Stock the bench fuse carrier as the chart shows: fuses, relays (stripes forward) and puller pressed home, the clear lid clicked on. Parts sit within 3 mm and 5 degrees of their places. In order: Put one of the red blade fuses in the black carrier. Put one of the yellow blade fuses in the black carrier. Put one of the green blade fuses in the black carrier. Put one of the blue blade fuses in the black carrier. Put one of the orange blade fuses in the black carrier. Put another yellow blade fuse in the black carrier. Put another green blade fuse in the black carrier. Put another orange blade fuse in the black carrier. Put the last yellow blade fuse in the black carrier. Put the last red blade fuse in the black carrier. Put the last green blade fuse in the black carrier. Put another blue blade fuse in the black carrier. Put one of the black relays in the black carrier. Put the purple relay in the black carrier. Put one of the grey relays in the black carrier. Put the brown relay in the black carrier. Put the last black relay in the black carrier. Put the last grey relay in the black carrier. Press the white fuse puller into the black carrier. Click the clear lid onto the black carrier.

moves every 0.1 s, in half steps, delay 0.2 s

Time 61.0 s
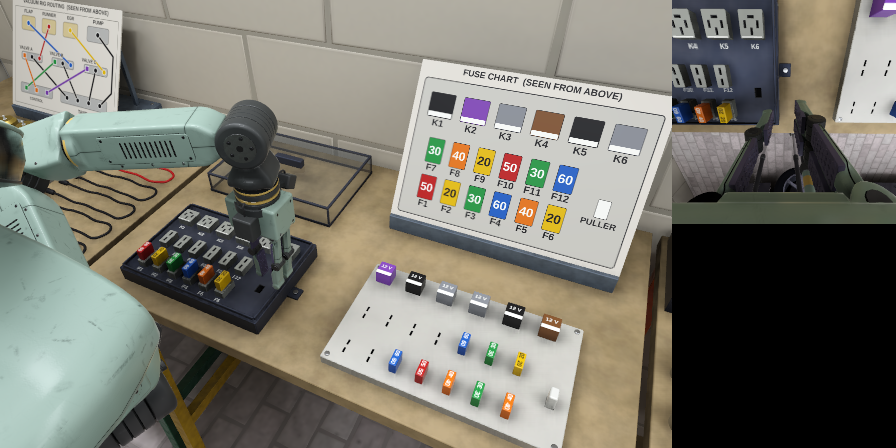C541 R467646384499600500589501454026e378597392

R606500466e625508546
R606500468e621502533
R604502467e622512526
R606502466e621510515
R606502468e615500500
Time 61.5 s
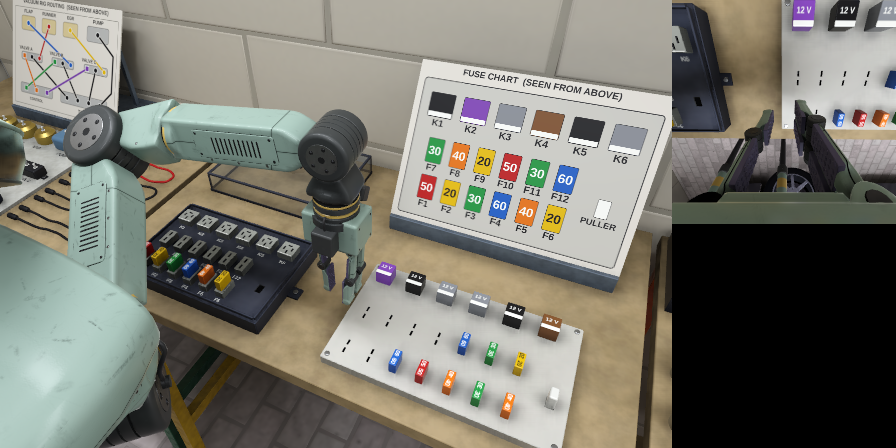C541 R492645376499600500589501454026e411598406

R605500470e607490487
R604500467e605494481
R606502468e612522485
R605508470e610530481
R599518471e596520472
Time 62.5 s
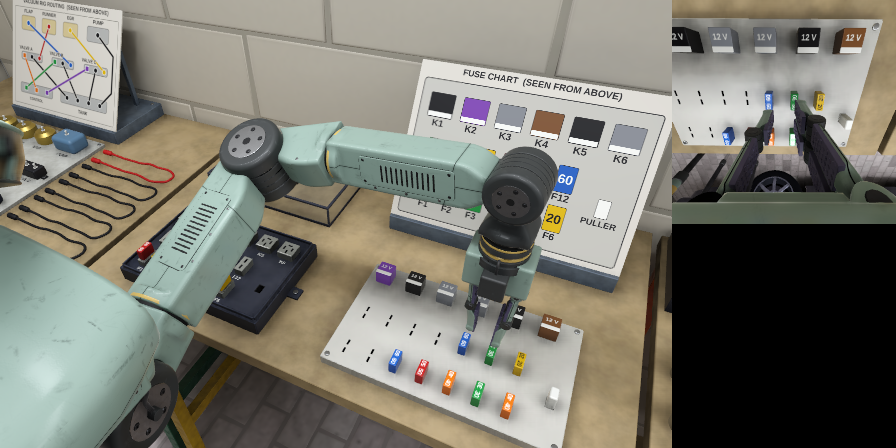C541 R545651358499600500589501454026e466604398

R502516501
R499508502
hold
hold
hold
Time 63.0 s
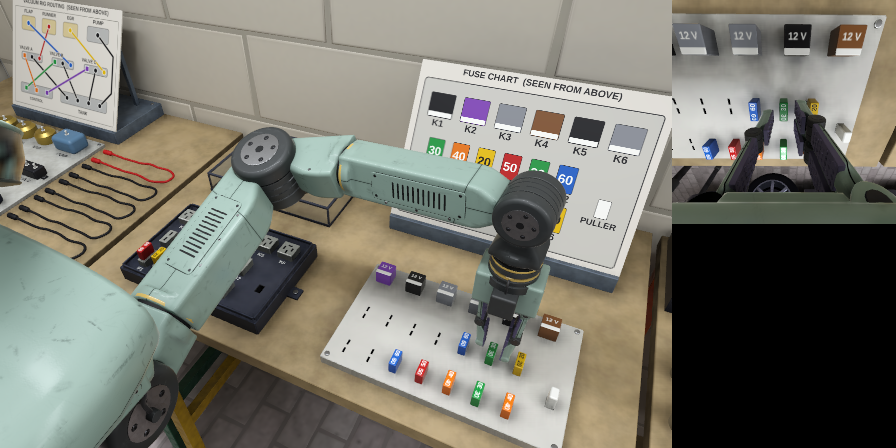C541 R548658357500600500589500454026e468607398

R500510500
R500522500
R500530500
R500528500500500500474
R499518502
R499508502
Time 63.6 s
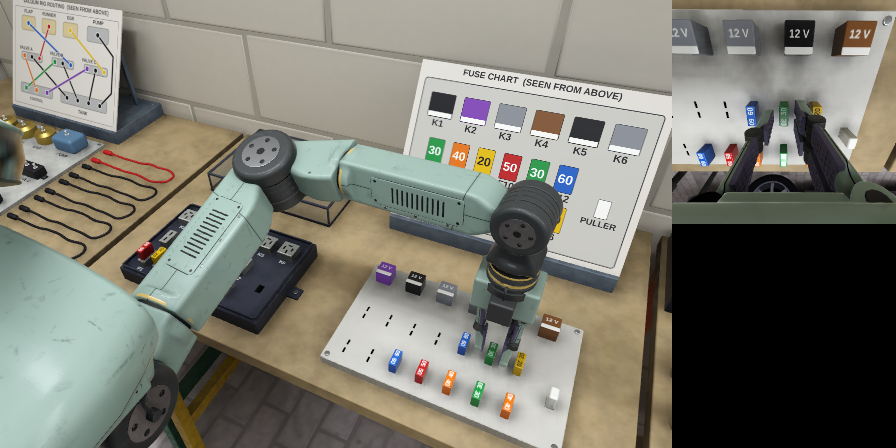C541 R548662357500600500589500454026e468608398

R500502500
hold
hold
hold
hold
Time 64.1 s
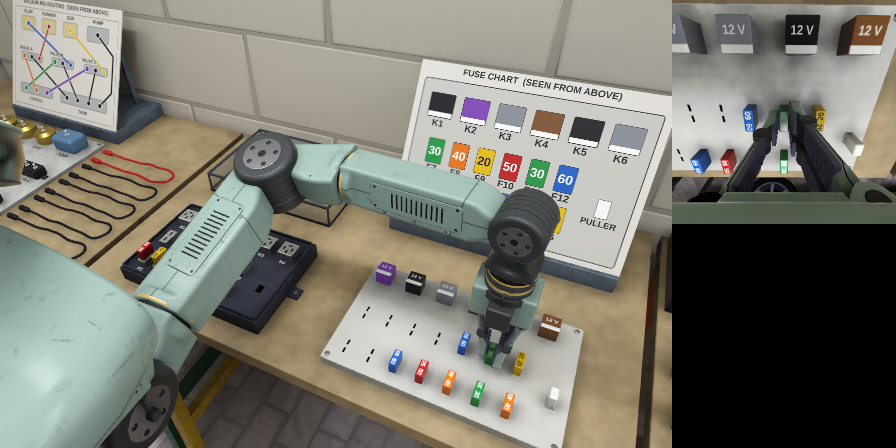C541 R548664358500600500589500454012e468609399

R500488500
R499470502
R494442503
R482420508
R455418521
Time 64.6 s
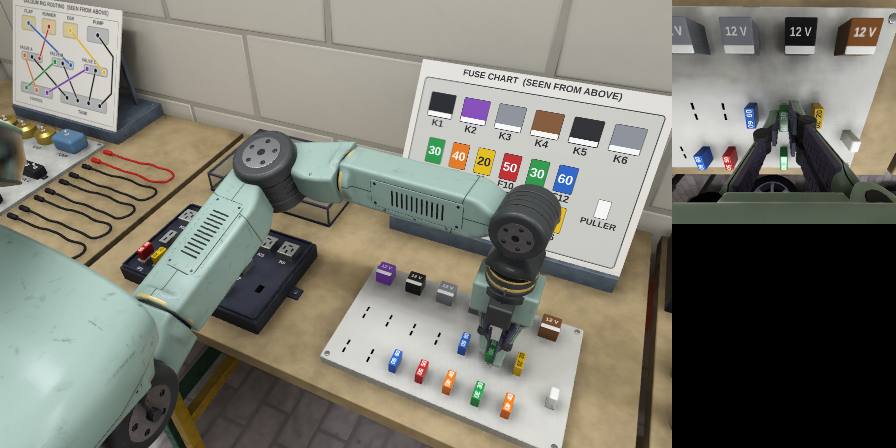C541 R548661358500600500589500454011e468608399

R428434534
R407458543e410490533
R397480549e401504538
R394494550
R391500551
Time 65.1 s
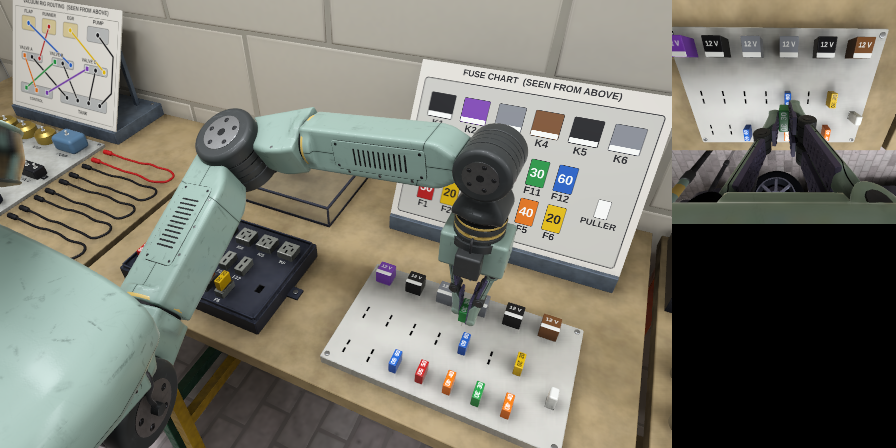C541 R534644364501600500589499454011e454600402

R394502550
R393502552
R394500550e392528508
R394500550e389528500
R394502550e379504481
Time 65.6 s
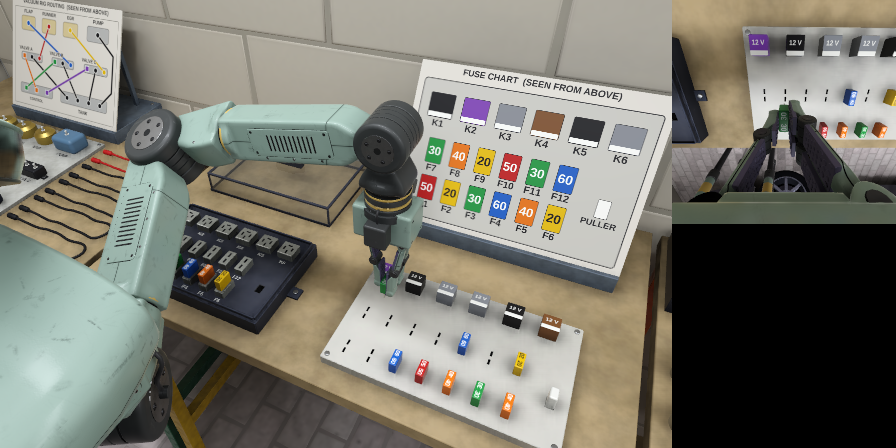C541 R510643376501600500589499454011e424604409

R391502551e377500471
R395500548e382500462
R397500549e387500453
R397502549e389494441
R397500549e398498437
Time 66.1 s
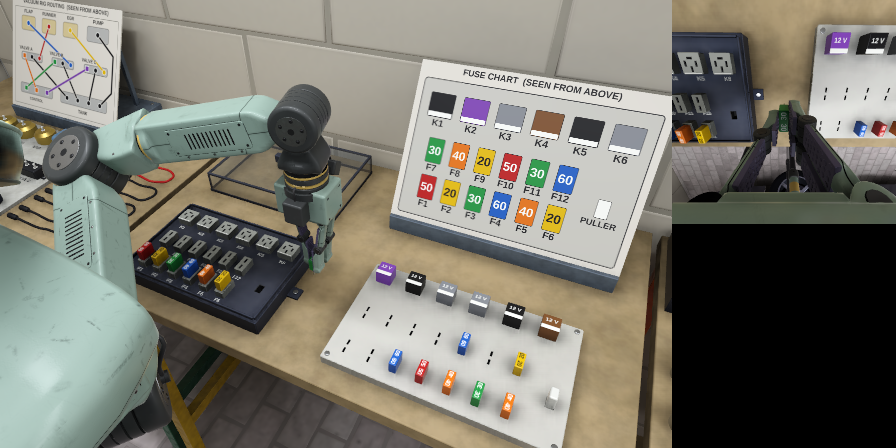C541 R479643391501600500589500454011e393607404

R393500552e403494428
R396500551e414496427
R393500552e423492423
R393500552e433498426
R394500550e443504433
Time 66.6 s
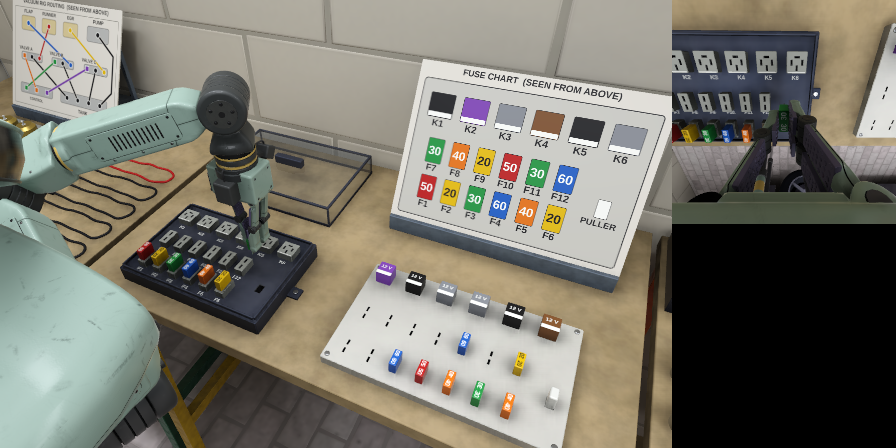C541 R455643403500600500589500454011e366606387

R397500549e453496434
R394502550e458500439
R399508548e466508450
R408518544e475498453
R420528539e479500459
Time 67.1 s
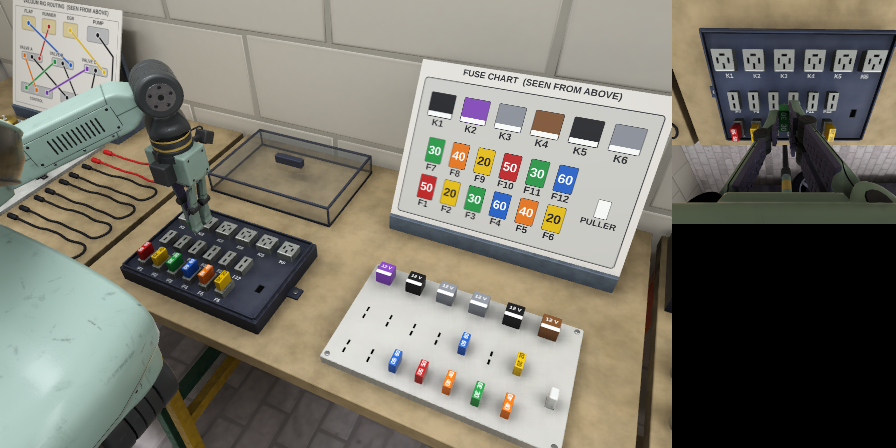C541 R424643418500600500589500454011e352606370

R448534525e484512478
R472538514e489520492
R492530507e493514496
R498516504
R500506500
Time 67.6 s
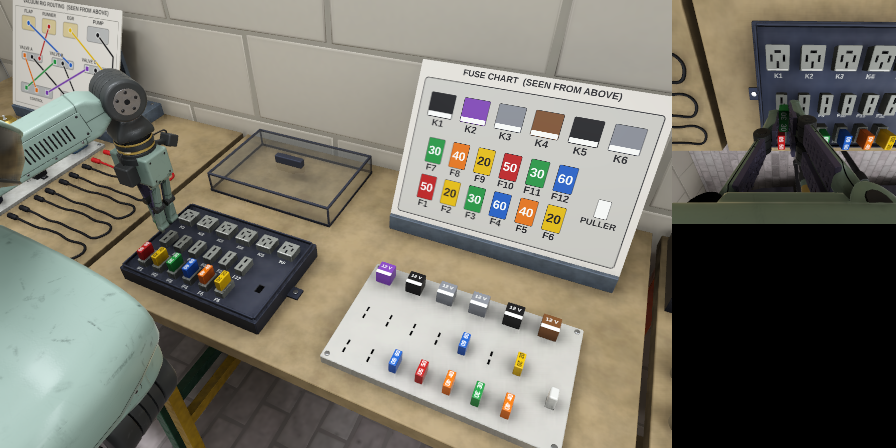C541 R407650426500600500589500454011e347609362

R500502500501500498500
hold
hold
R502504501
R502508501
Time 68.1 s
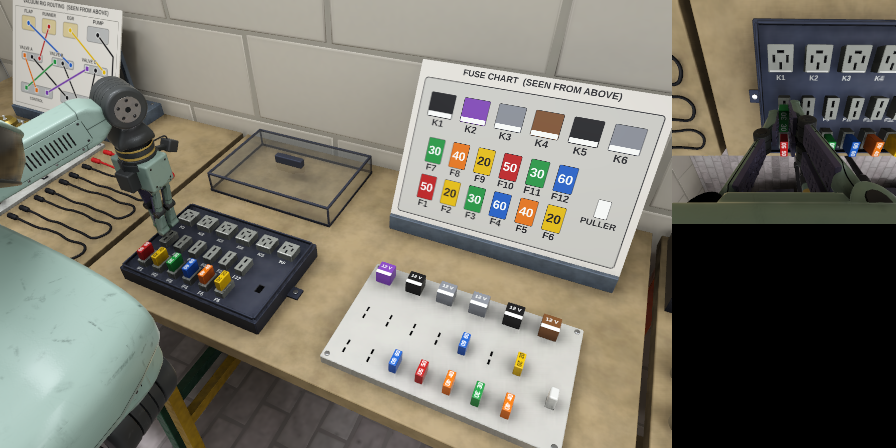C541 R406653427500600500589500454011e346610362

R502512501
R502514501
R500518500
R503524499
R503526499
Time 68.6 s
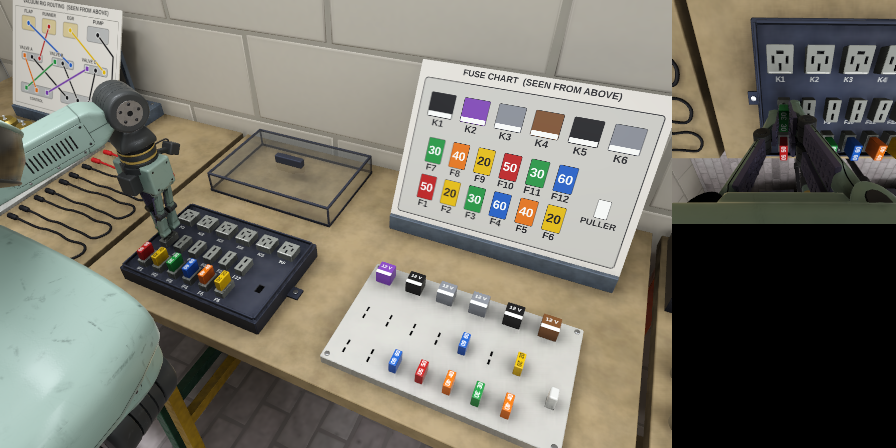C541 R406655427500600500589500454011e346611362

R502526501
R502524501
hold
R502510501
R503502499
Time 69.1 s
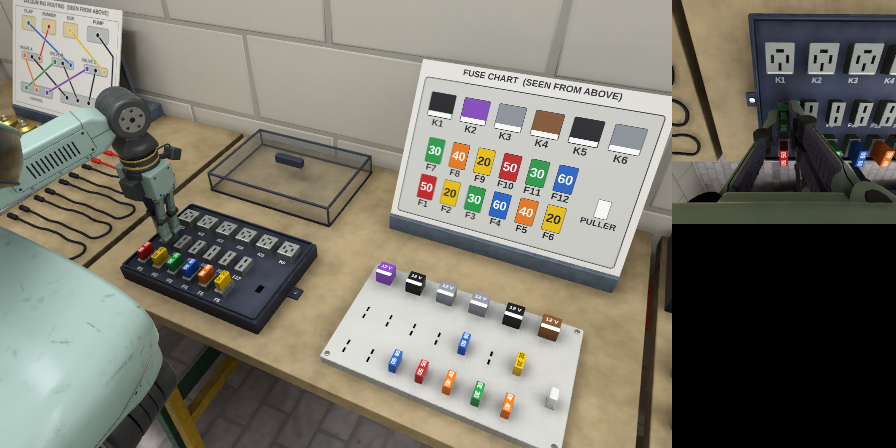C541 R406657427500600501589501454011e346612362

R503500499
hold
hold
R503500499498500499515
hold
hold
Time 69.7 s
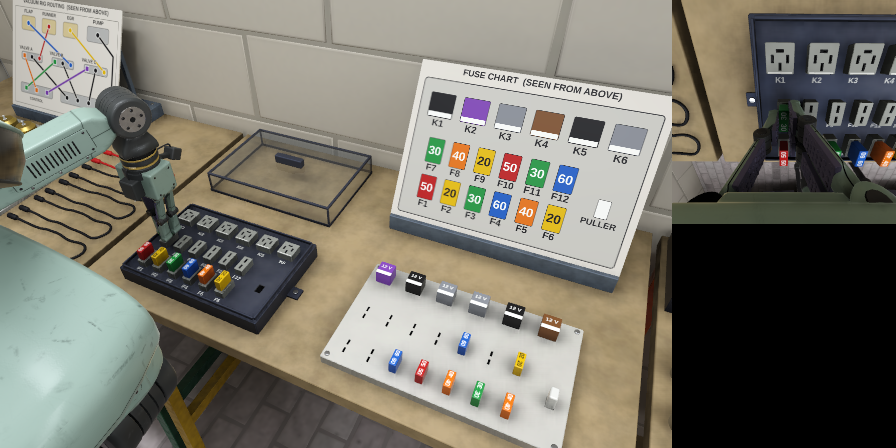C541 R406657427499600500589501454011e346612362

R500500500
hold
hold
hold
hold
R500488500
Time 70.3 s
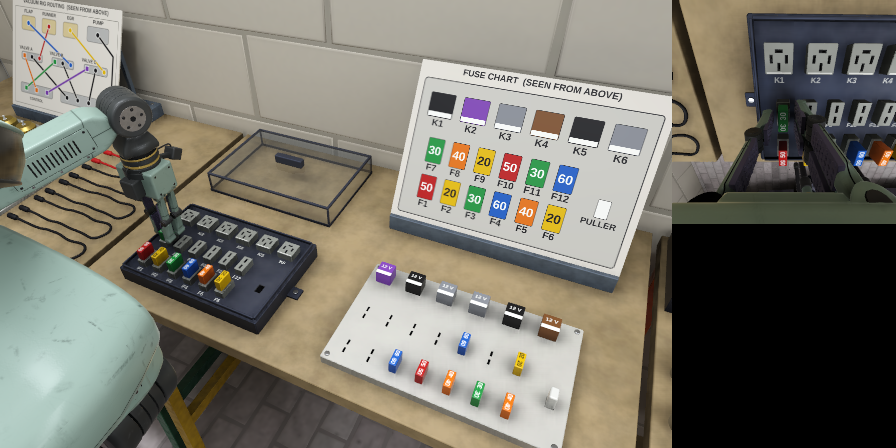C541 R407657427500600500589500454026e346612362

R501472498
R511456492
R527450483
R557458465
R583474447
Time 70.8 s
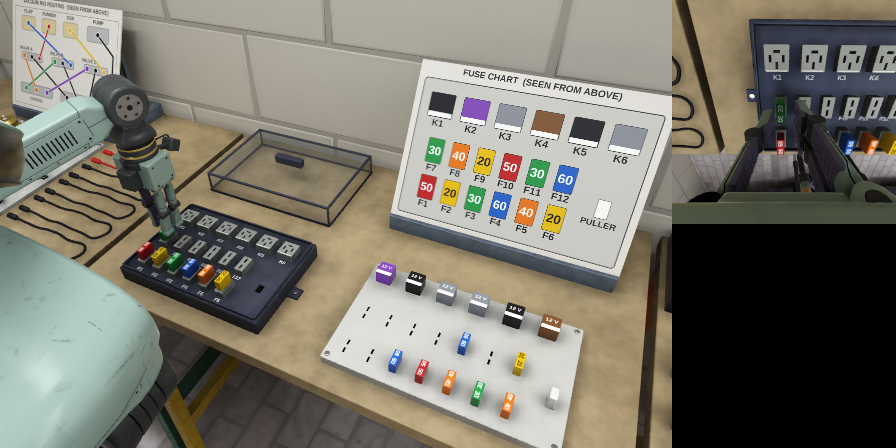C541 R408650426500600500589500454026e346610362

R596488438
R600496435
R596500438e531476535
R597500436e534498555
R599502437e543494559
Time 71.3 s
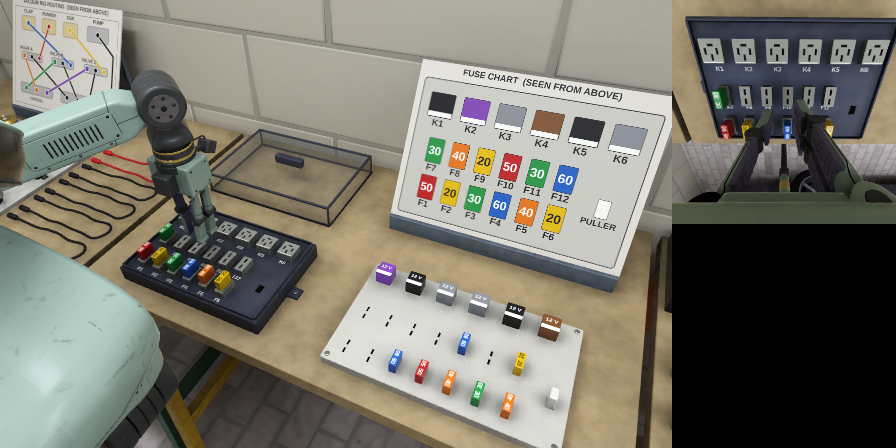C541 R430646411499600500589501454026e352601367

R599502437e554494565
R600500435e564494571
R600500435e577502577
R598500439e587502576
R599500437e599508578
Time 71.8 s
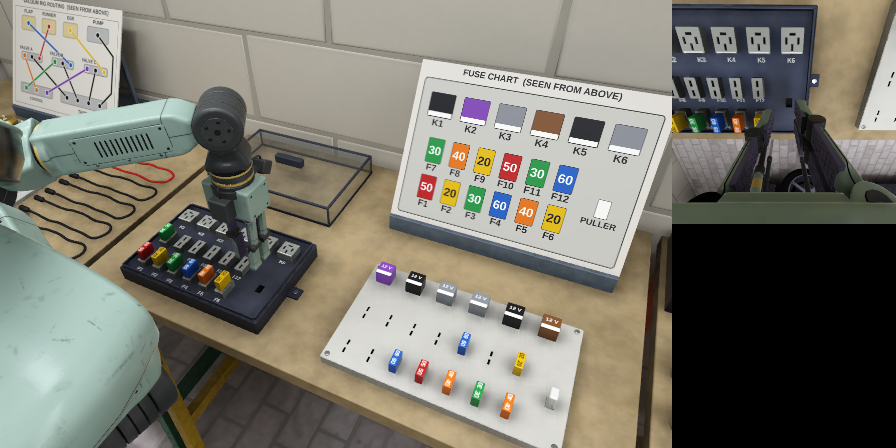C541 R456646394499600500589501454026e366598382

R600500435e609498567
R600502435e619500561
R598500439e626510556
R598500439e630510545
R598502439e633508530
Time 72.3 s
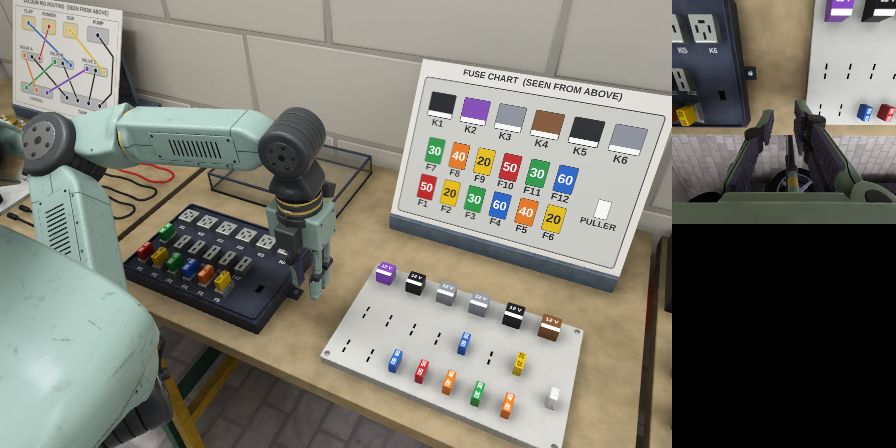C541 R482646377500600500589501454026e393597400

R599500437e633506519
R599500437e631500504
R598502439e633510496
R599506437e629510487
R596514440500500500500e614502477
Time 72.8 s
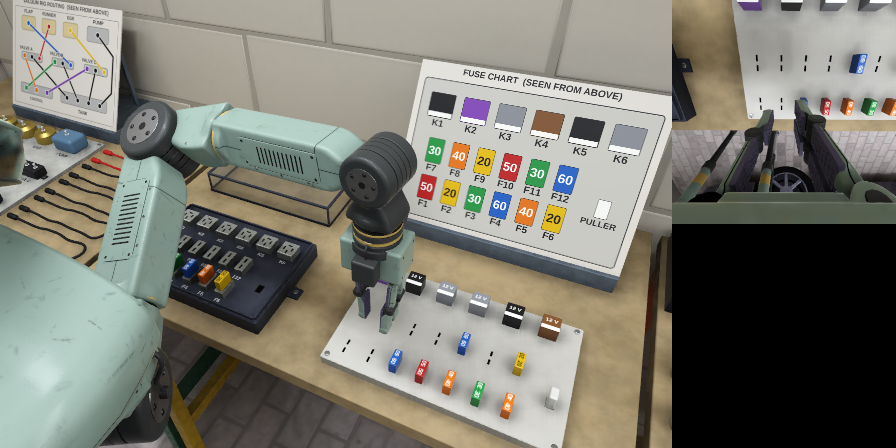C541 R508646361500600500589500454026e428599407

R585528448e596500474
R570540458e575510479
R543546475
R521544491
R507530499
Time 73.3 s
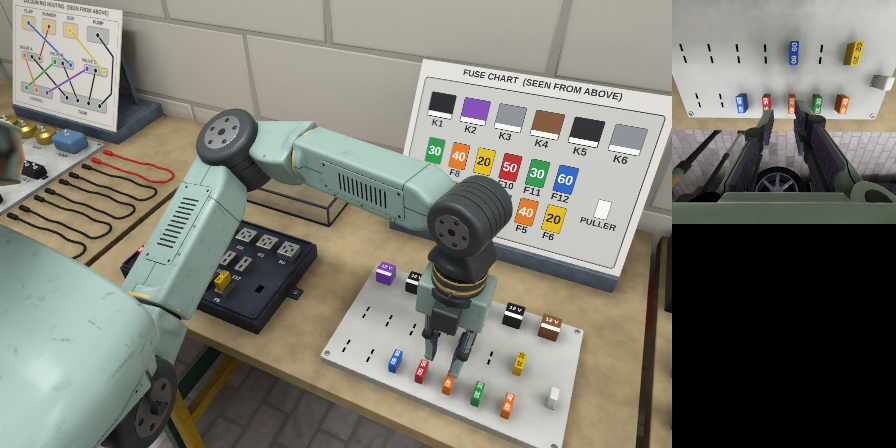C541 R529652346499600500589501454026e457600401

R502516501
R500508500
hold
hold
hold
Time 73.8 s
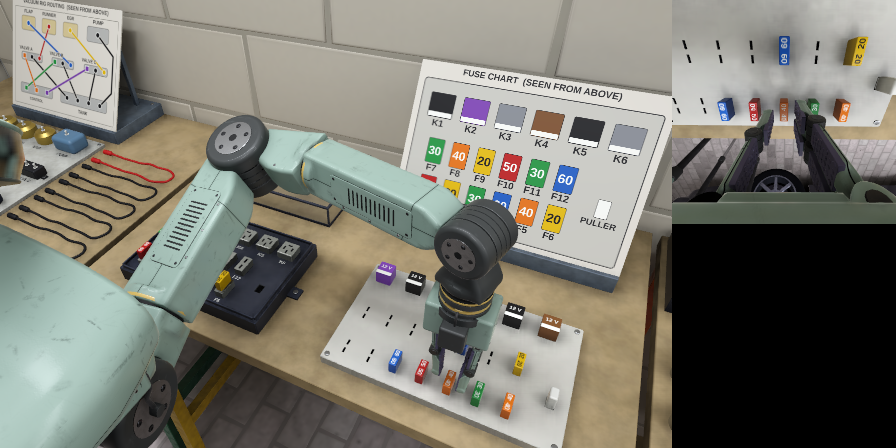C541 R530658346499600500589500454026e460603401

R500510500
R500522500
R499528502
R500526500500500500474
R500518500
R500510500
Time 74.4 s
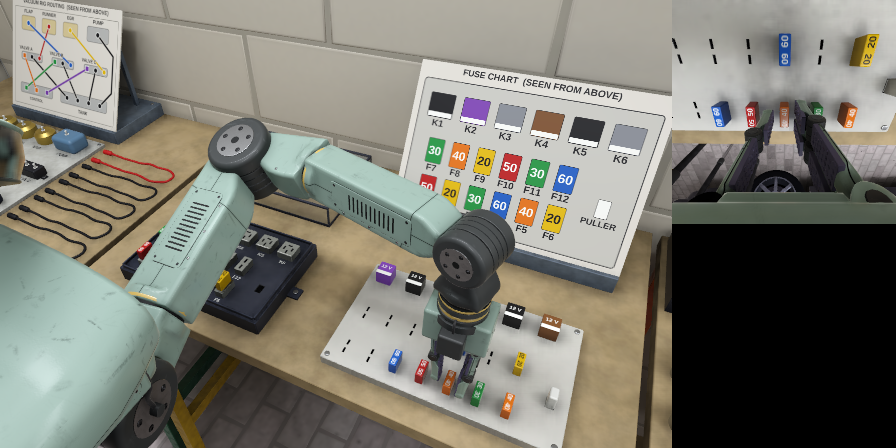C541 R530662346499600500589500454026e460605402

hold
hold
hold
hold
hold
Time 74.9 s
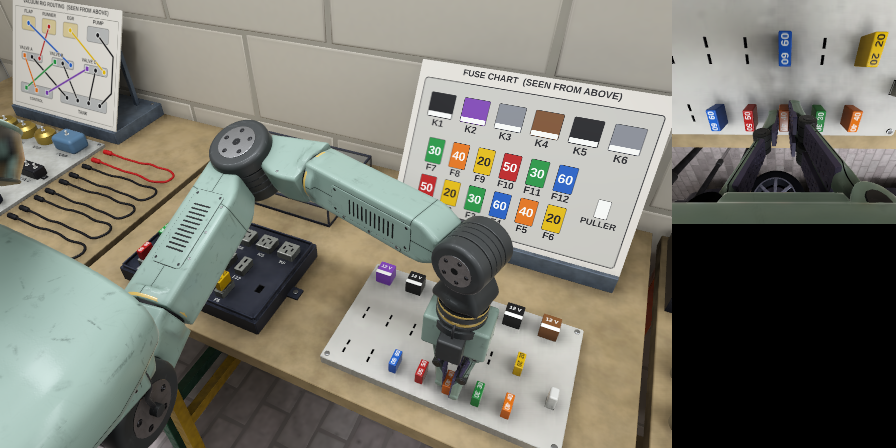C541 R530664346500600500589500454012e460606402

R500488500
R500472500
R494444503
R486424509
R462420525
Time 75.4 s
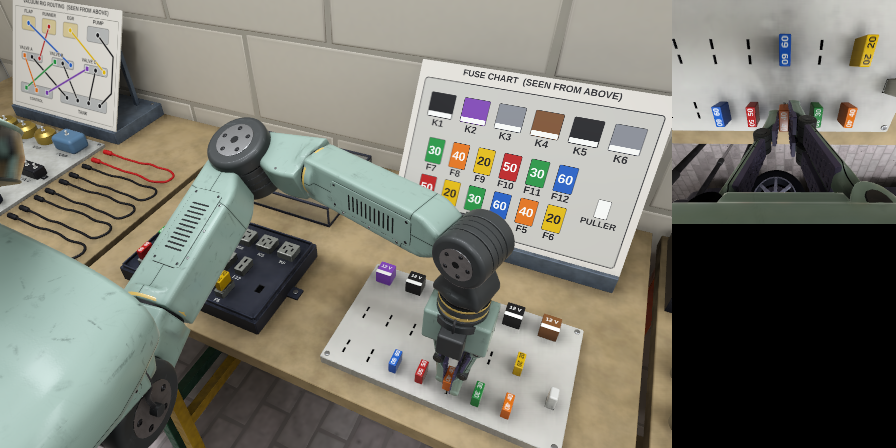C541 R530660346500600500589500454011e459604401

R438436540500500500500e432486518
R420456553e412500525
R410476559e402510527
R405492563e393520527
R404498560e391526521
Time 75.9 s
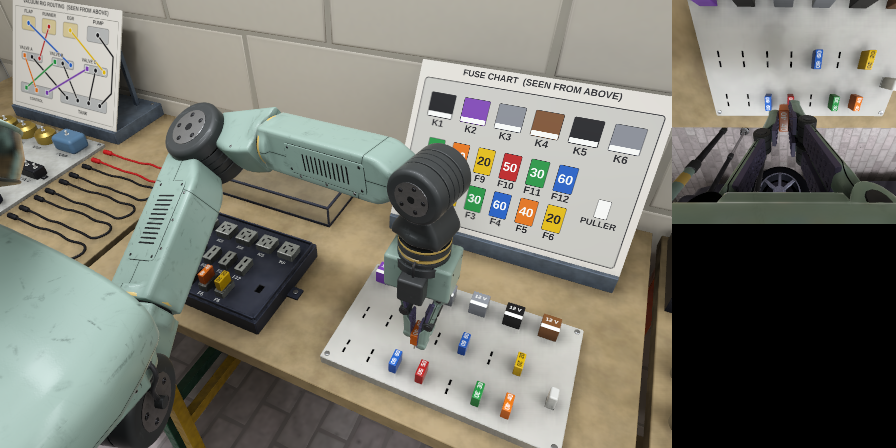C541 R516644355501600500589499454011e445599404

R406502561e392532515
R405502563e388530506
R404502562e375508488
R404500562e373502475
R404500562e371496461
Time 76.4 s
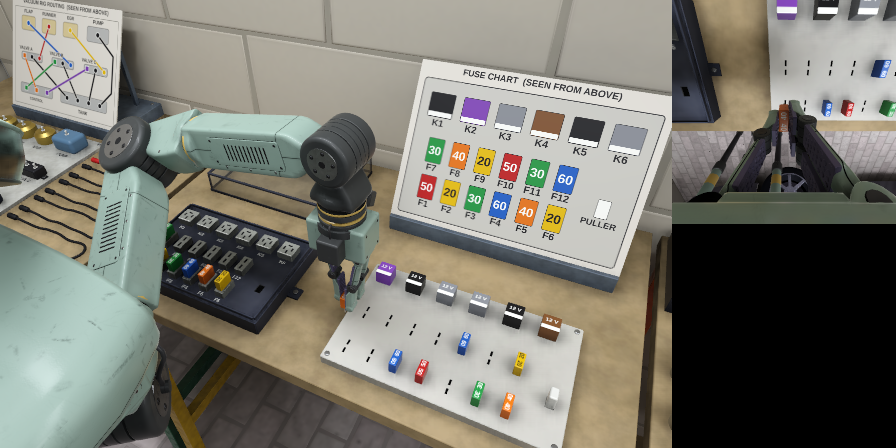C541 R492643371501600500589499454011e416606409

R405502563e379506456
R403500564e382500444
R404500562e388494434
R407500559e402496432
R406502561e411500430
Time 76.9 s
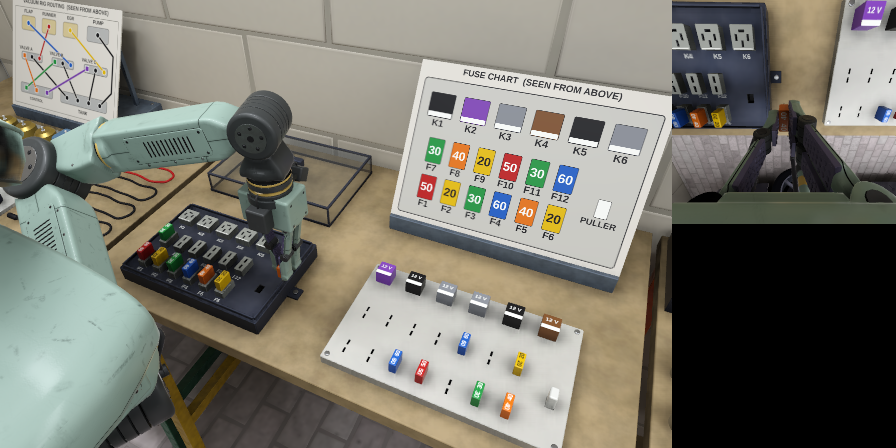C541 R467643388500600500589499454011e383607400

R403500564e420502428
R404500562e430498427
R405500563e442496430
R405500563e450492432
R409504560e460494440
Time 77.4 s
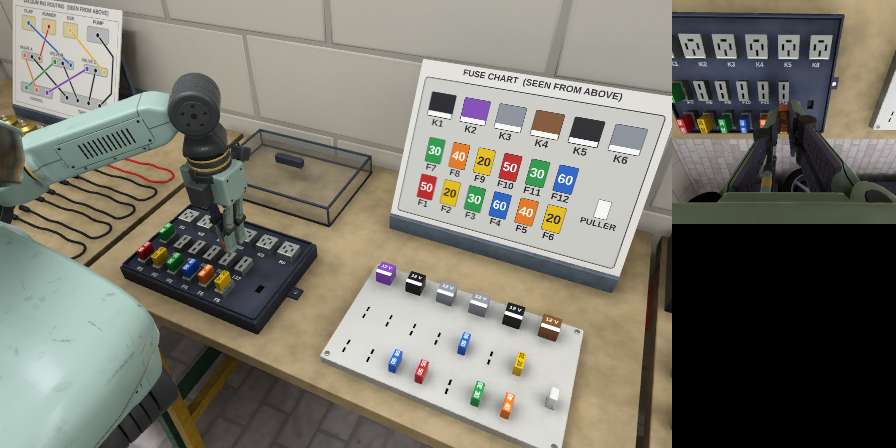C541 R442643404500600499589500454011e360607381

R409508560502500501500e466508453
R418518556e474510464
R433528546e483498468
R456534531e486498475
R478534516
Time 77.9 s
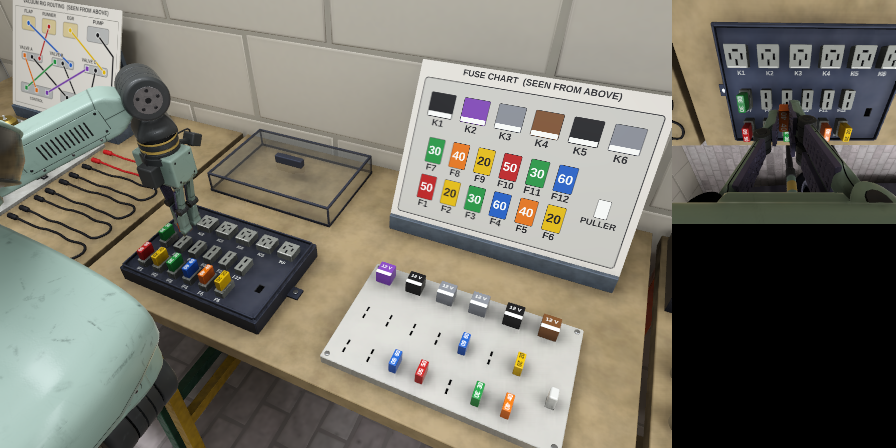C541 R421645418500600499589499454011e350608368

R492526507
R499516502
R500508500
hold
hold
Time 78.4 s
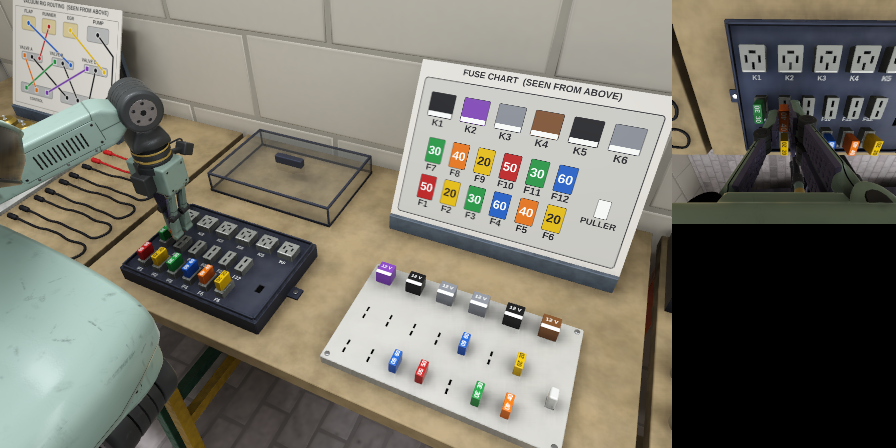C541 R414653423500600500589500454011e348609364

hold
R503504499
R503508499
R503512499
R500514500
R500518500
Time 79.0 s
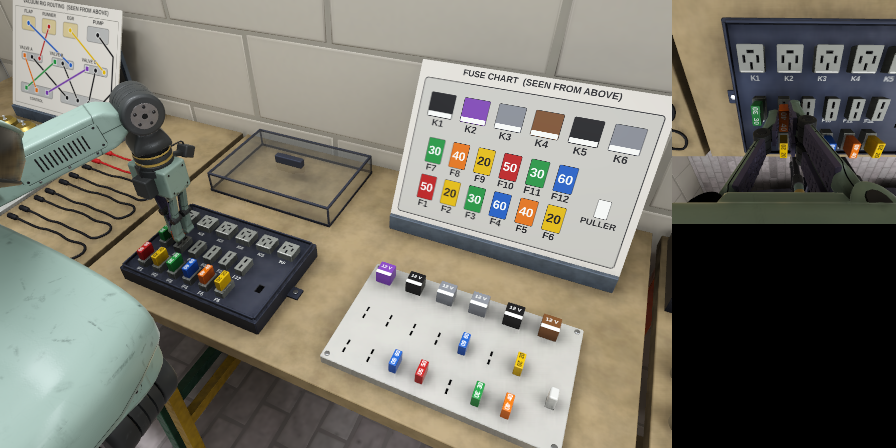C541 R415654423500600500589500454011e348609365

R500524500
R500524500
R500526500
R502522501
hold
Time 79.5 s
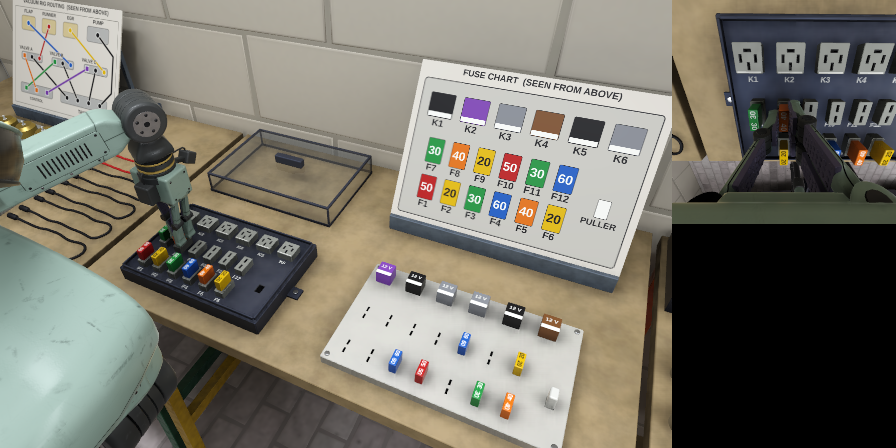C541 R414657423500600500589501454011e347611365

R500512500
R500504500
R500502500
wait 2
R500502500501500498515
hold
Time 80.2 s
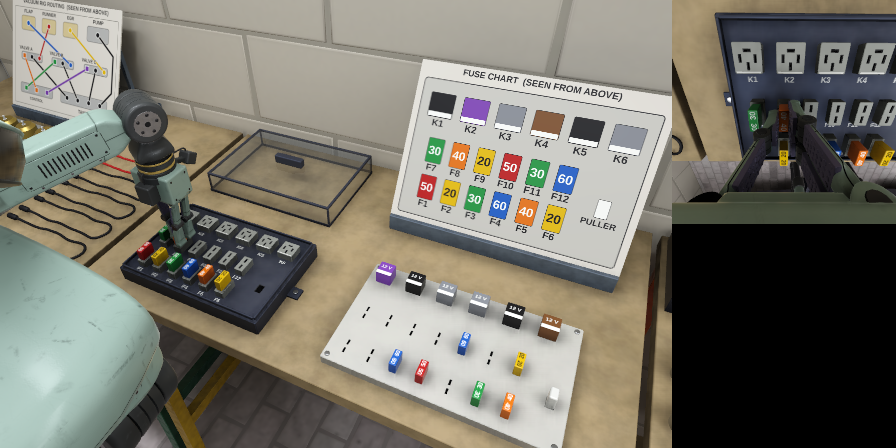C541 R414657423499600500589500454011e347611365

hold
hold
hold
hold
hold
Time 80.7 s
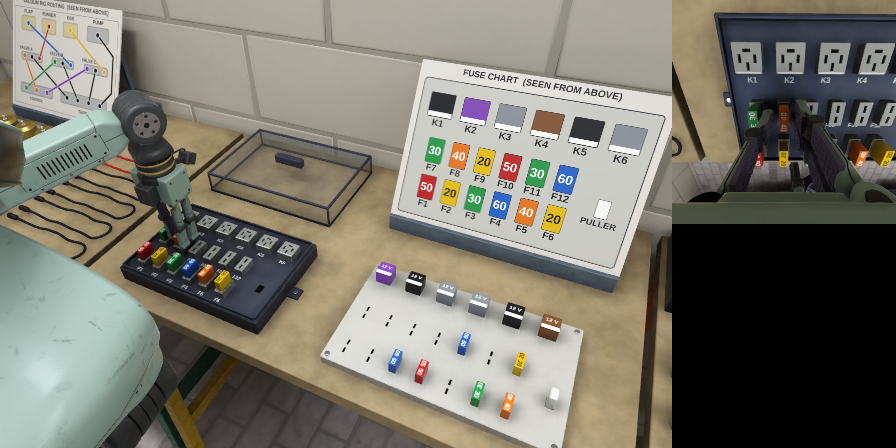C541 R414657423500600500589500454026e347611364

hold
R500486500
R503470499
R514454494
R530450486
R561458471
R588474458
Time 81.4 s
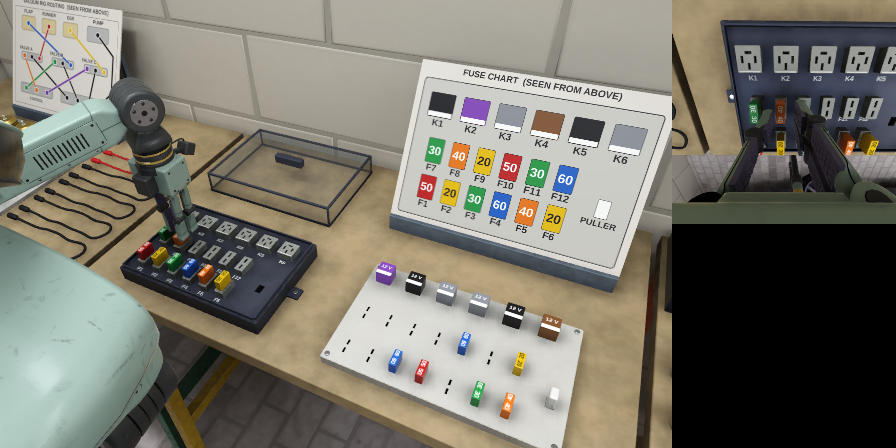C541 R416651422500600500589500454026e348609365

R601488452
R604496449
R604500449e549494565
R606500450498500499500e557498571
R605502452e565500573
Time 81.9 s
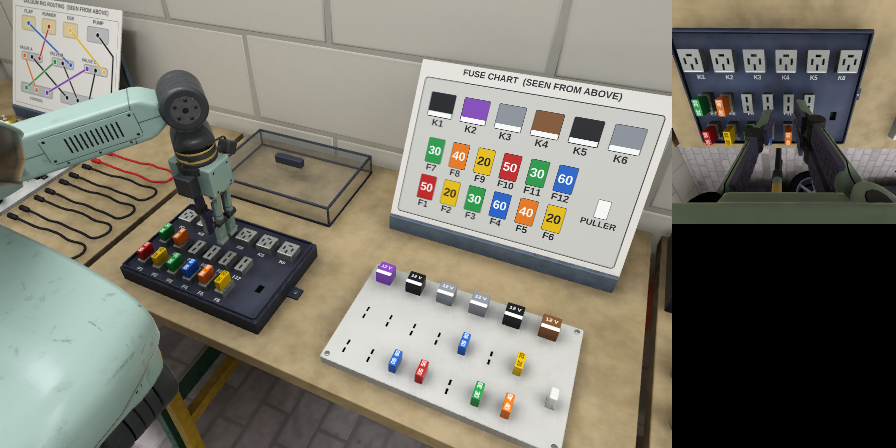C541 R440645410500600501589501454026e357599372

R603502451e575500572
R606500450e587506576
R603500451e593504568
R606500450e602494559
R606500450e610502557
